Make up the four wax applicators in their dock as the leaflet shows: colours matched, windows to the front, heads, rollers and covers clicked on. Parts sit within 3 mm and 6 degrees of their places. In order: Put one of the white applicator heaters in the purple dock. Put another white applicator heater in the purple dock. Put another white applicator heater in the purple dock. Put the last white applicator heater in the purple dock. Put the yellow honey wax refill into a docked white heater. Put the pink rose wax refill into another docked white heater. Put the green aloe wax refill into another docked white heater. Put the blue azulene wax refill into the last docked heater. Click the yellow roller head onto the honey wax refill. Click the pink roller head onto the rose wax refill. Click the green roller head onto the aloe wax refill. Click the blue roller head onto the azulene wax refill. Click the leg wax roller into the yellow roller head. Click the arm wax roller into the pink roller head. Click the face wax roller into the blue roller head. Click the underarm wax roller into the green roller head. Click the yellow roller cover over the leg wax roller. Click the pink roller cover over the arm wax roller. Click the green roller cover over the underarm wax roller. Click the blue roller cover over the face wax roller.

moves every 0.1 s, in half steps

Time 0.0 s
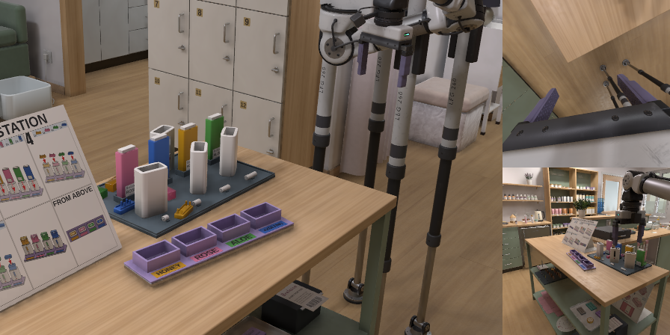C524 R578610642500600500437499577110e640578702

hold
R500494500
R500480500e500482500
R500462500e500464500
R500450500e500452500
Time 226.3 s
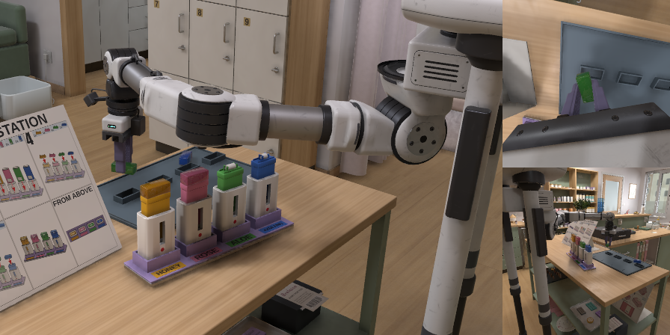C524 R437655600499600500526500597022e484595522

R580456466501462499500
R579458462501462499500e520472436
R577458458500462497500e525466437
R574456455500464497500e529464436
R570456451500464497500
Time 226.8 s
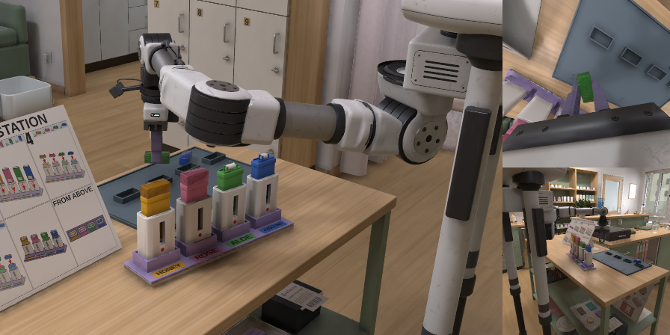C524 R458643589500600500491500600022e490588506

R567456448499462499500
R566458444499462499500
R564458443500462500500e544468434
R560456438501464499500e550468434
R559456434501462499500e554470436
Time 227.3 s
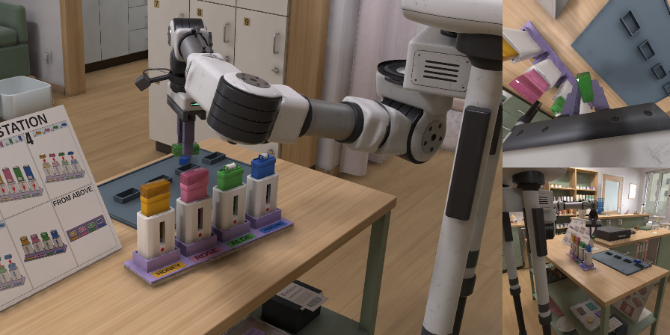C524 R472633576500600500463500593022e500580490

R556458431500462497500e559474434
R553460429499462499500e564470437
R547468429499466499500
R542480434499470499500
R529502453501478499500
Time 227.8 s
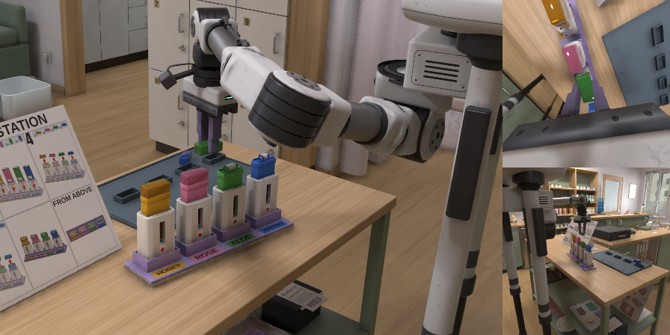C524 R485625559500600500437500578022e515575474

R514520474501488499500
R506520491
hold
R500500500
hold
hold
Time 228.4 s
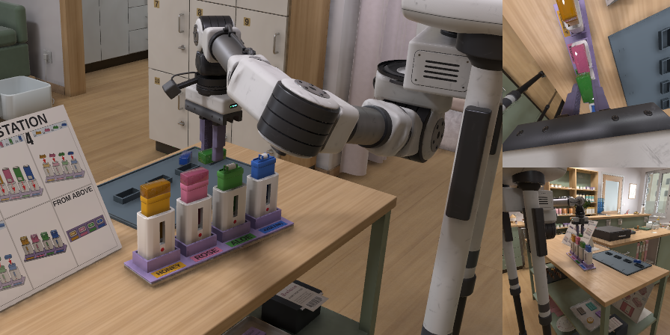C524 R487628556501600500433500574022e518577471

R506504506500500503500
R511506511503500508500
R521508518506500514500
R529510525509500517500
R533512529509500517500
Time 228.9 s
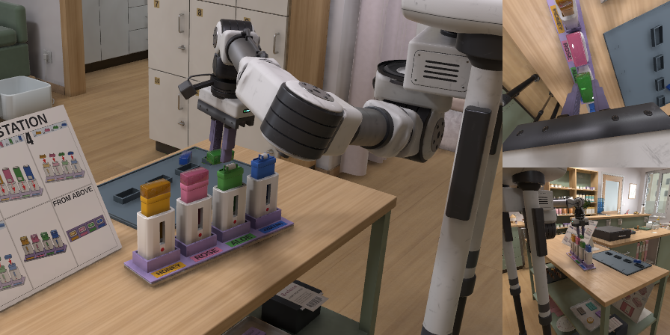C524 R490629559493600504433492574022e519577470

R531512528509502517500e510494496
R526508522507502515500e507494498
R517506517506500511500e504496499
R510510510
R503516503
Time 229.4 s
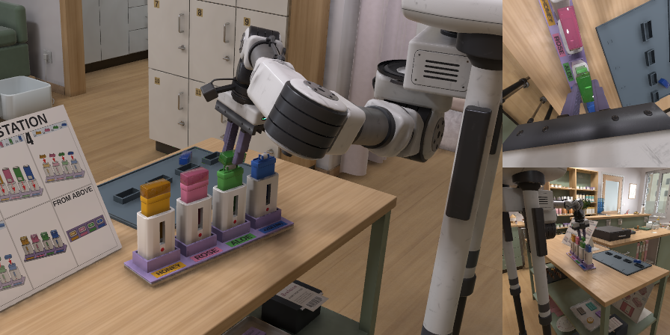C524 R496632564482598509435481574022e521576469

R501514499
R501510499
R501508499
R501508499
R496504499
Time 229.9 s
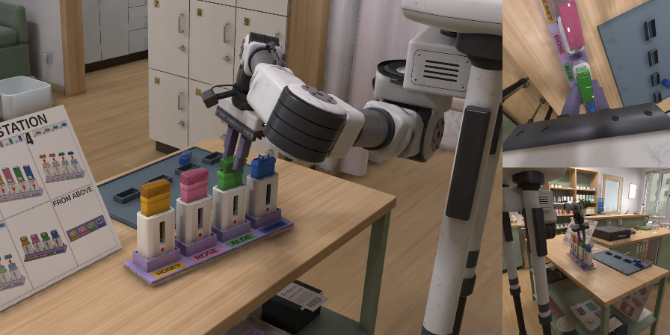C524 R496635564482598509435481574022e520578469

R492502500499500499500
R490502502494500492500
R493504502491500483500
R497506500488498475500
R500506500488498472500
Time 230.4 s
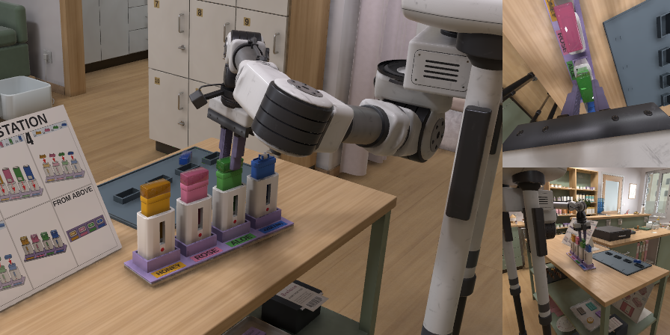C524 R495635564492600504433492574022e516577473

R500506500493500482500
R501506499
R503504500500500500500
R501504499
hold
hold
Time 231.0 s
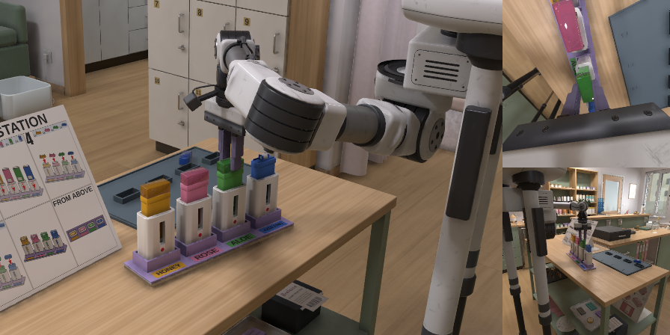C524 R495635564501600501433500574022e514577475

hold
R500510500
R500518500
R500524500
R500530500
hold
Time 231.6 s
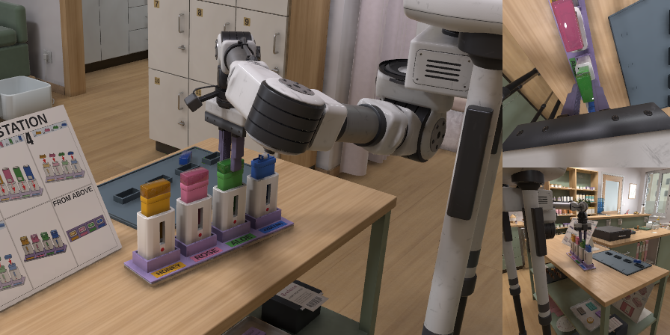C524 R496636564500600501433499574022e513578475

R499530499499500499500
hold
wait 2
R499520499
R500510500
R500506500e503494500
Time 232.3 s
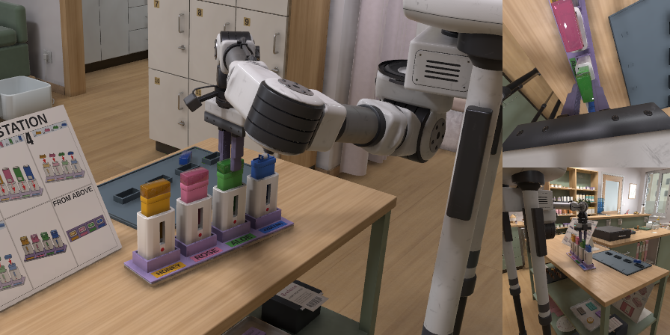C524 R495636564501600500433500574022e513578475

R500502500500500500514
hold
R499502499
hold
hold
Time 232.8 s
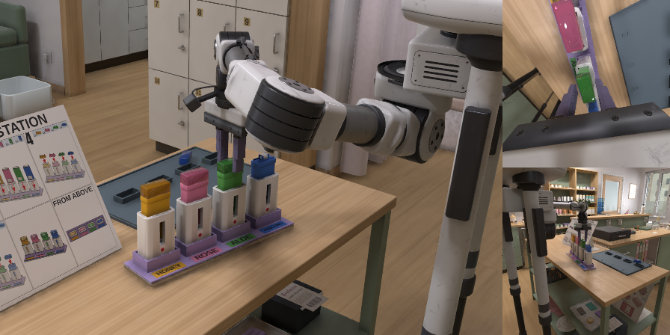C524 R495636564501600500433500574034e514577475

hold
R500498500500500500505
R501484501
R499464504500502500500
R496442518500512500500
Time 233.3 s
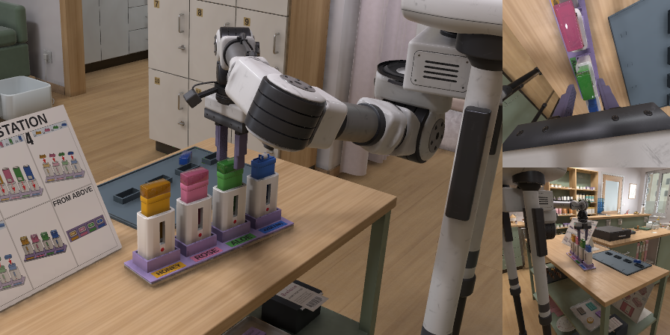C524 R495634564501600500433500574041e514576475

R491432535500526500500
R481448562500546500500
R473474585500562500500e433496580
R467502599500572500500
R466520604500576500500
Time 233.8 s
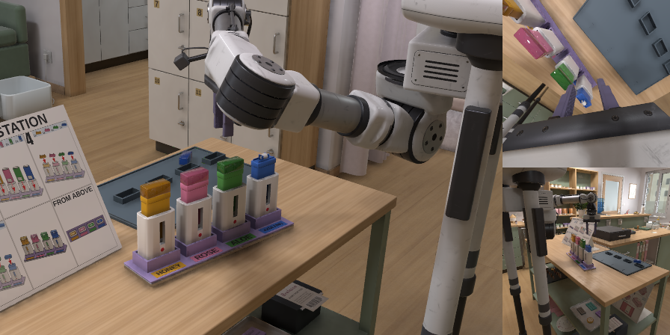C524 R490623580501600500468500595041e501574491

R467534602500576500500
R469542601501574501500
R469548598501572501500e454532592
R470550597501572501500
R469552595500572503500
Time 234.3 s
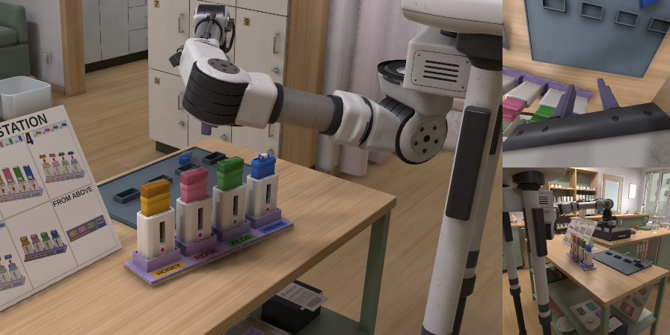C524 R483633605501600500531500595041e488582515

R469552598501572501500
R467552597501572501500
R469550598501572501500e487530594
R470550597501572501500
R469550598501570501500
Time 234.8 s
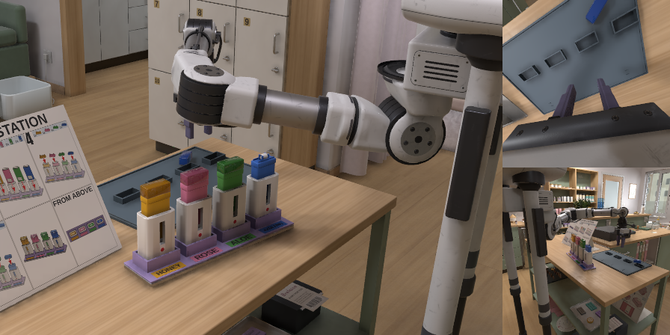C524 R475645629501600500581499559041e483591540

R467552597501570501500
R467552597501572501500e511526597
R469550595501572501500
R471546589501568501500
R477538570501552501500
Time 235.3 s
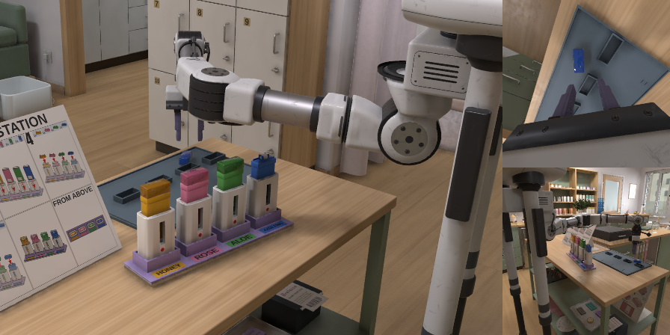C524 R469656651501600500600499507041e486599565

R482528547501536501500
R489514523500518503500
hold
R497500500501500501500
hold
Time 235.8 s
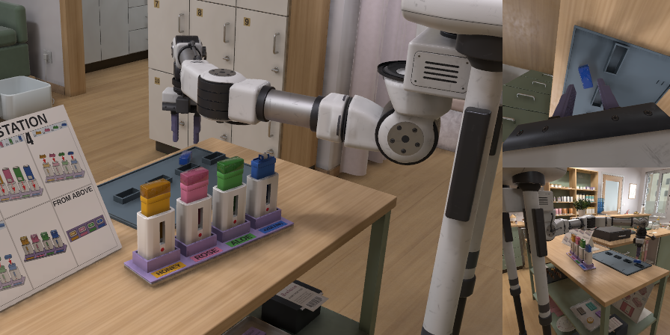C524 R466660660500600500599500485041e489601572

hold
R499514501
R499528501
R500542500
R500546500e501518499
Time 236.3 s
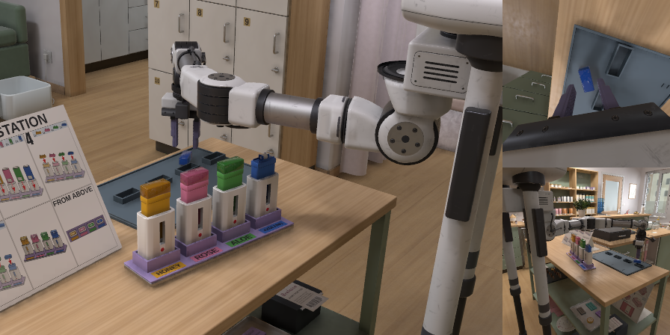C524 R466665660500600500599500485041e489604572

R500542500e501514499
R500532500
R500522500
R499510501
R500504500
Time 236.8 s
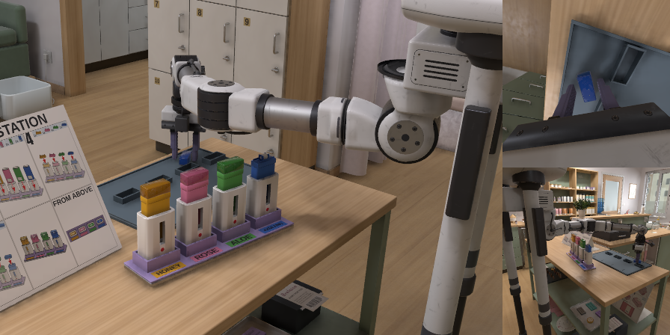C524 R465672660500600500599500485041e489607573

hold
R500500500500500500460
hold
hold
hold
hold
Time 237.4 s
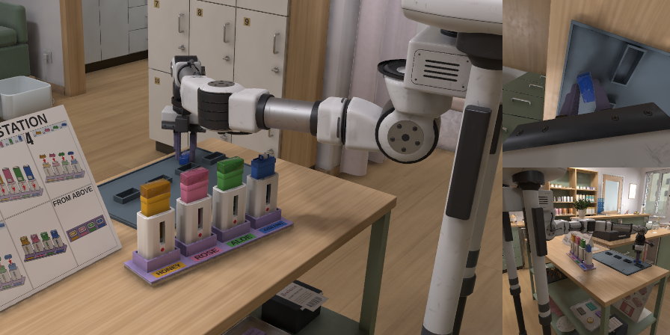C524 R465673660500600500599500485022e489607573

hold
hold
hold
R503484497
R507464493
R518438476500506500500
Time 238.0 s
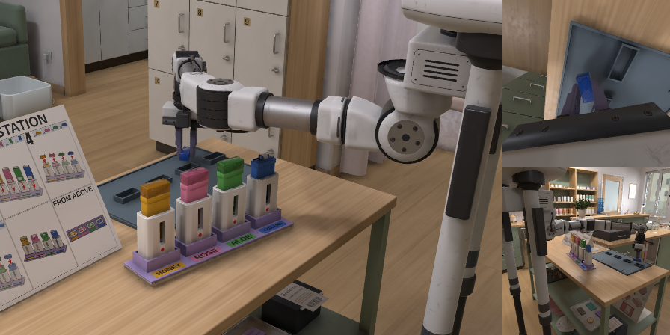C524 R466668659500600500599500485022e489606572

R531424457500512500500
R546424439500518500500e478456425
R557434427499520499500e481458417
R561444420499522499500e485464413
R564450417499522499500
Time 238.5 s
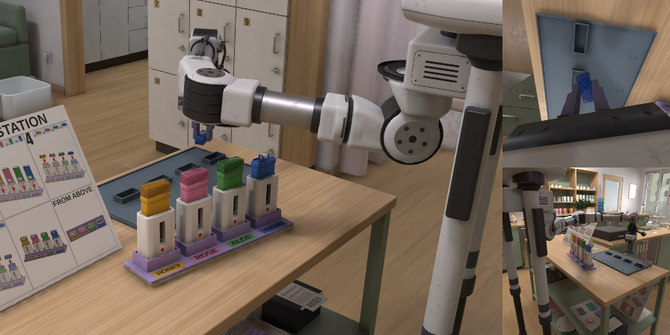C524 R479651642500600501595501469022e484596554

R565454416499522499500
R567454417499522499500
R565454416499524499500e500478422
R565454416499524499500e505474424
R565454416499522499500e508476426
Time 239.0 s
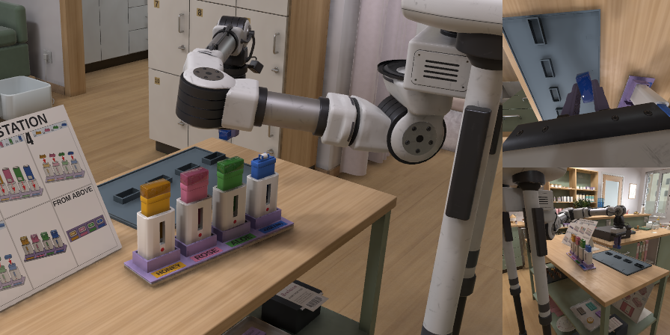C524 R495640621500600501587501451022e483591533

R567456414499522499500e510484429
R565454416499524499500e513482429
R565454416499524499500e515488431
R565454416499524499500e520478433
R567456417500522497500e530458426
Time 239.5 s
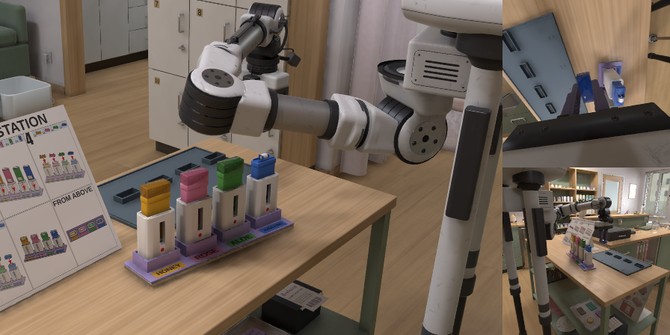C524 R511628600499600501576501435022e487586516

R563466421499522499500e533456429
R556480429497520497500e526482442
R539502451497514497500e512508462
R519520474e504516476
R508520491
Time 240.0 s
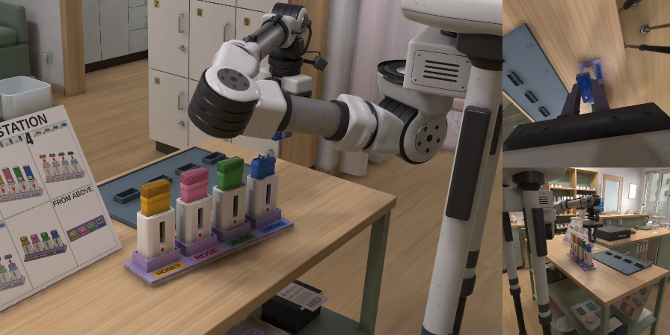C524 R521627587501600499568499427022e492582503

R503508497500502500500
hold
hold
hold
R494502494504500501500
R489504489509498503500
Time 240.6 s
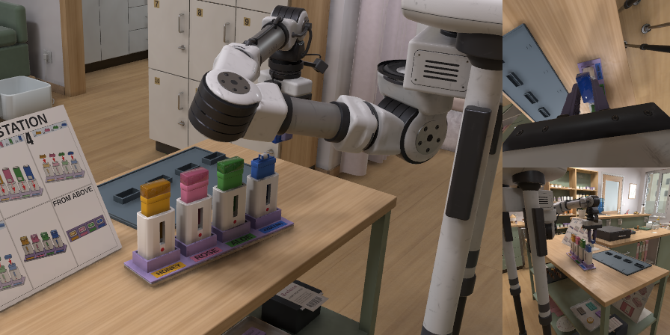C524 R521628587500600500568500426022e492584502

R480508480513498504500
R473510473517500505500
R470512471518500507500
R470512471518500507500
R476510476516500507500
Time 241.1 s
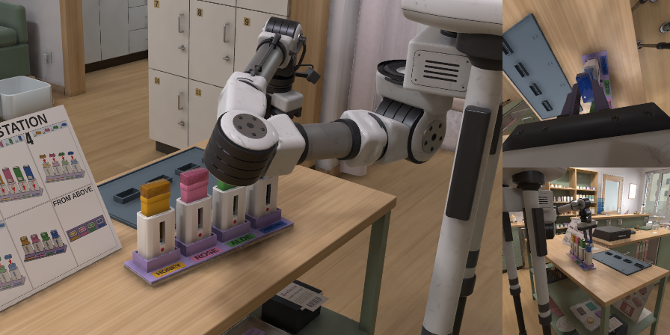C524 R514630580495599516568515428022e499595487

R483508483513500504500
R493510490e519516474
R497514494
R500514497
R501510499
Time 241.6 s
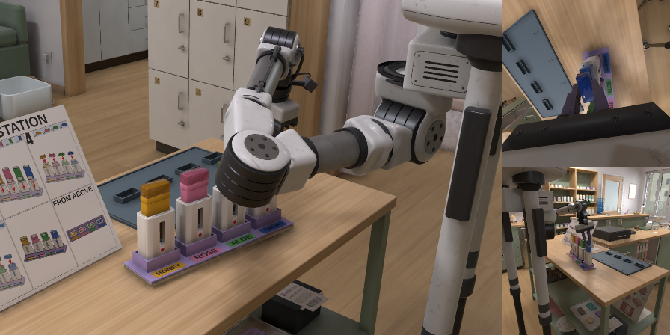C524 R512633579494598520567519429022e504600480

R501508499
R501506501
R500504506
R500502508499500499500
R500502508490500496500
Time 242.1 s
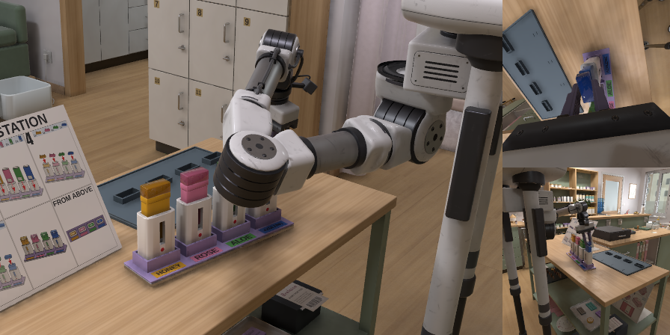C524 R512634579494598520568518429022e503600481

R500504506480500495500
R500504503472502492500
R500506500472502492500
R499506499482500493500
R500506497
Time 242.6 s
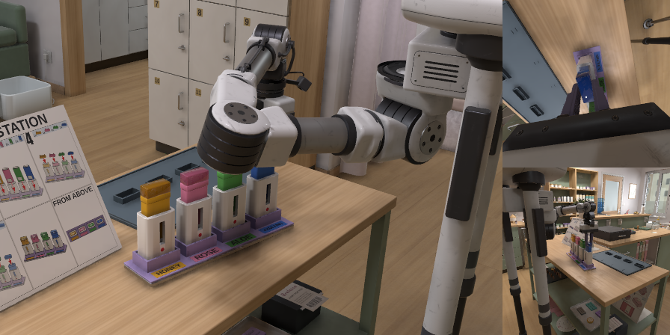C524 R512635580501600500568499426022e496592492

hold
hold
hold
R499510499
R499516499
R499524499
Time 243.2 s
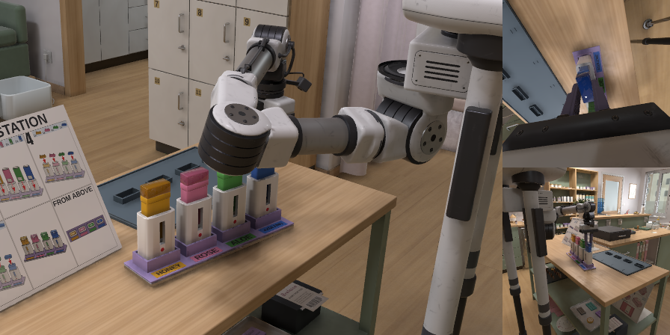C524 R512636579501600500568500427022e496593492

R500528500
R500528500
hold
R499528499
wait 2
R499518499
R500510500
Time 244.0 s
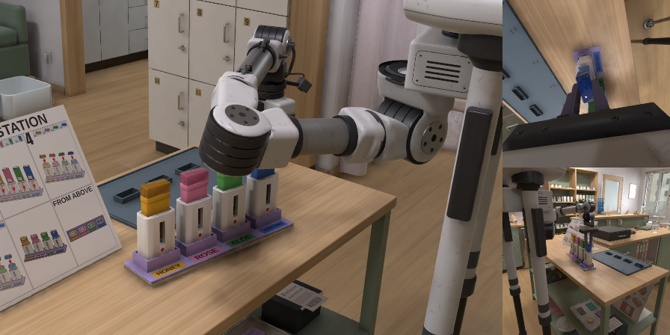C524 R512636579500600501568500427022e496593491

R500506500
R500502500500500500514
hold
hold
hold
